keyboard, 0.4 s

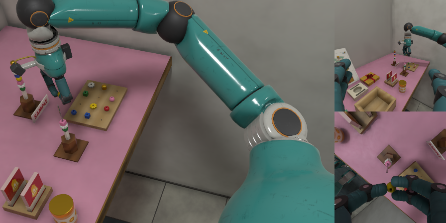R -251 666 667, 1 100 0, -54 1 84, 5, tips 0 -13 129, 12 9 130, -12 9 130. L -207 503 137, -35 7 93, 93 6 35, 126, tips 0 75 145, 12 -74 147, -12 -74 147. Base. Camera 1654, 0 73 68, 100 0 0

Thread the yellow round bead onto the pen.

R> a4 r2 s8 x5
